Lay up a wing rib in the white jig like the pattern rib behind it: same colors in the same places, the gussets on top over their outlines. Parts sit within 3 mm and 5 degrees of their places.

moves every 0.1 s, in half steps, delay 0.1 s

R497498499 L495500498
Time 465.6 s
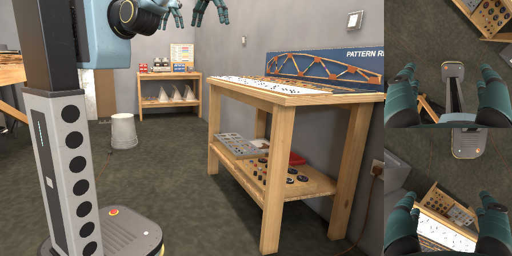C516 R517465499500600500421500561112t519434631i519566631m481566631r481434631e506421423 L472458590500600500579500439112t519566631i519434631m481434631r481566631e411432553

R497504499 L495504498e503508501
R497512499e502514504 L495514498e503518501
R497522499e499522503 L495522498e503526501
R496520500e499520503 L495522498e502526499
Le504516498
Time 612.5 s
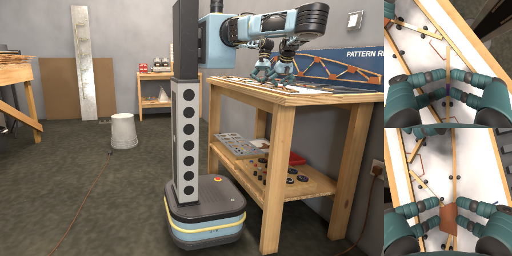C516 R610532553499591542600500502028t519478609i519521609m481522609r481478609e594470456 L597532587486595471411500545007t519512609i519489609m481490609r481510609e568471670

R506480490r500498500 L548474497498482501500
R517474477497496499500 L573480493498472501500
R538476452496494500500 L600490487498462501500
R556482431496488500500 L617494481499456498500
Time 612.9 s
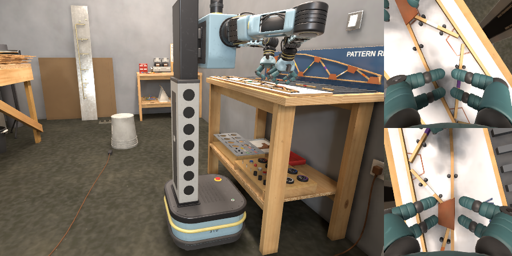C516 R611529551499591541600500503033t519475609i519524609m481525609r481475609e593470455 L606528586488594469406500535008t519512609i519488609m481488609r481512609e570470668

R574490417495486498500 L630498471499452498500e547496436
R583494413495484498500 L637500463499452498500
R587500417493482499500e494498497 L641502454499450498500
R586502427493482499500e508494507 L640504448498450496500
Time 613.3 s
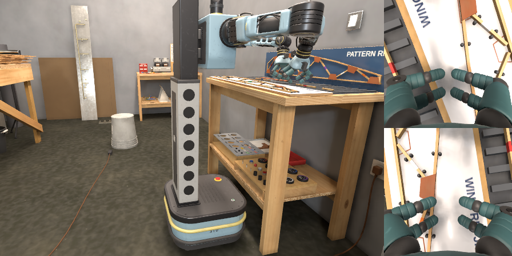C516 R624527538496592539599500511033t519475609i519524609m481525609r481475609e588470451 L628527582496594467400499509008t519512609i519488609m481488609r481512609e577470658

R576504443492482498500 L632506445498454496500
R564504459492484498500 L617508447498460496500
R548504475494488497500 L589506455500468496500
R532502488495492498500 L562506467500478496500
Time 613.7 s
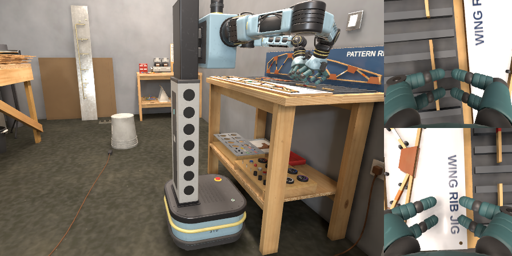C516 R637528528492593535598500521033t519475609i519524609m481525609r481475609e589470452 L649529573503594466401498484009t519512609i519488609m481488609r481512609e585471640

L534502482500486496500
R504500500
hold
hold
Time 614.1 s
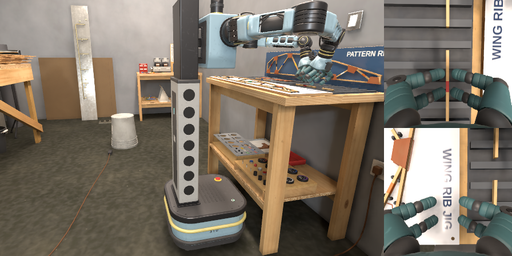C516 R640528527492594533597500524033t519475609i519524609m481525609r481475609e591469454 L656529569507594467403499477008t519512609i519488609m481488609r481512609e587472630

R498498501
hold
R498498501
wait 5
R497498504
hold
hold
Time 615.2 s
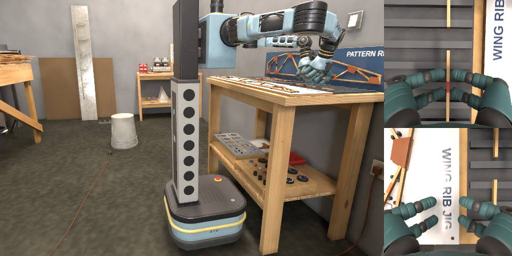C516 R640528527492594533597500524033t519475609i519524609m481525609r481475609e591469454 L656529569508594467403500476009t519512609i519488609m481488609r481512609e587472630

hold
hold
R498500501t500512500i500489500m500488500r500512500
Ri500488500
Rt500511500m500489500r500512500
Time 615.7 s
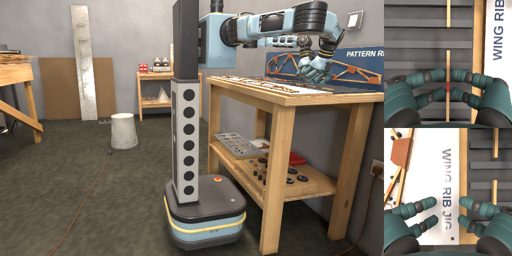C516 R640528527492594533597500524030t519477609i519523610m481523609r481477609e591469454 L656529569508594467403500476009t519512609i519488609m481488609r481512609e587472630

R497498499502500499500t500502499i500496498m500496498r500504498
Rt500502500i500497500m500497500r500503500
Rt500502499i500497498m500497498r500503498
Rt500500501i500500501m500500501r500500501
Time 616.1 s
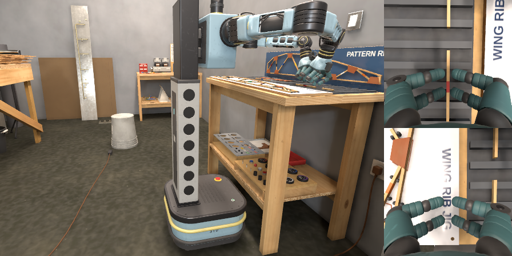C516 R640528527492594533597500524011t519486609i519513609m481513609r481487609e591469453 L656529569508594467403500476009t519512609i519488609m481488609r481512609e587472630

Rt500502499i500497499m500497499r500503499
Rt500500501i500500501m500500501r500500501
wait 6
L496508500
L496514500
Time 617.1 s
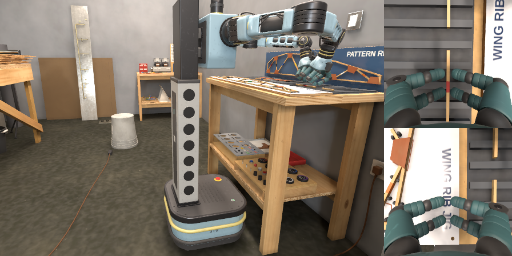C516 R640528527492594534597500524007t519488610i519512609m481511609r481489609e591470453 L656529569508594467403500476009t519512609i519488609m481488609r481512609e587472630

L496520500
L496518502
L498516501
L498510501
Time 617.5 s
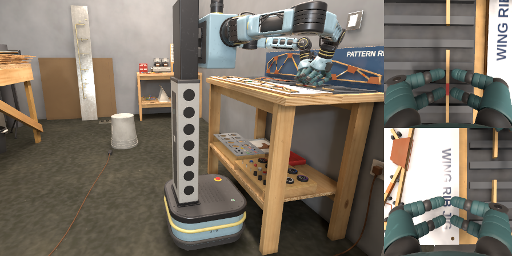C516 R640528527492594534597500524007t519488610i519512609m481511609r481489609e591470453 L656532569508594467403500476009t519512609i519488609m481488609r481512609e587474630

L496506502
L496502502
hold
hold
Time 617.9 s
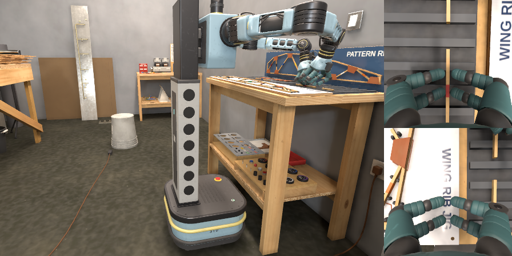C516 R640528527492594534597500524007t519488610i519512609m481511609r481489609e591470453 L656534569508594467403500476009t519512609i519488609m481488609r481512609e587474630

R499498503 Lt500495500i500505500m500505500r500495500
R500496504 L496500502
R503494510 L496502502
R504492516 Lt500495500i500505500m500505500r500495500
R506494524 Lt500499499i500501499m500501499r500499499
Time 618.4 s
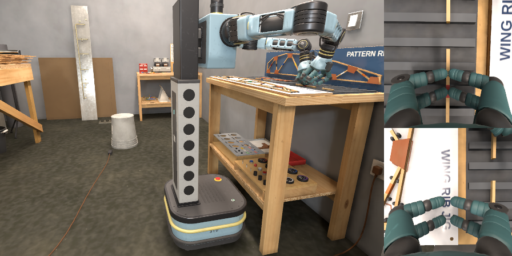C516 R640528528492594534597500524007t519488610i519512609m481511609r481489609e591469454 L656534569508594467403500476000t519508609i519492609m481493609r481507609e587475630

R509496529 L498498501t500499499i500503498m500503498r500497498
R511498533 L498498501t500499499i500503498m500503498r500497498
R510498536 L498496501499500498500
R508496536 L496490502
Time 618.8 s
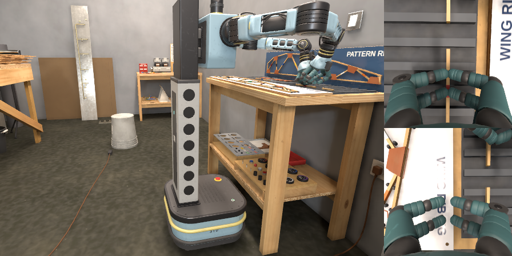C516 R642527532492594534597500524007t519488610i519512609m481511609r481489609e595469457 L656534569508594467403500476000t519507608i519494608m481493609r481507609e587475630

R507496539 L496482505
R506498542 L490472515500498500500
R505498547 L479466529500496500500
R506500549 L463468558500490500500
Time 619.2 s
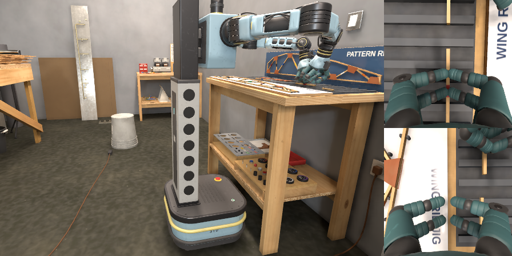C516 R644527539492594534597500524007t519488610i519512609m481511609r481489609e599469461 L655531570509594467403500476000t519507609i519494609m481493609r481507609e587473631

R505498552e530494539 L448476589500486500500
R502498555e527490538 L432486615500480500500
R503498557 L422494630501478502500
R503498560 L415498634499476503500
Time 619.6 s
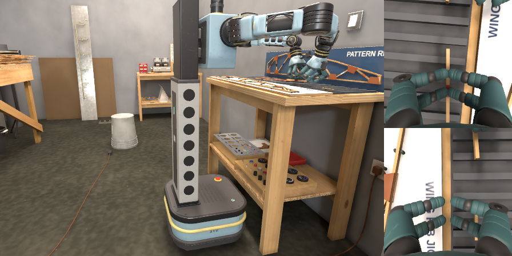C516 R645527547492594533597500524007t519488610i519512609m481511609r481489609e603468467 L647527585513594468406502467000t519507609i519494609m481493609r481507609e583470648

R501498561 L415498634499474503500
R500498564 L415500629499474503500e400490610
R501498565 L417500624499474503500
R501500570 L417500617499474503500
